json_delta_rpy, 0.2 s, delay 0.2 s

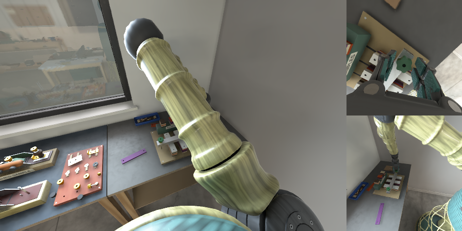R 570 -558 114, 0 0 -100, -99 -13 0, 50. Base. Camera 121 -47 757, 65 -43 -63, -55 -83 0

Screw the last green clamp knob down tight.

{"arm": {"position": {"x": -0.1, "y": 0.3, "z": 2.3}, "rotation": {"roll": 0.0, "pitch": 0.0, "yaw": 21.5}}}
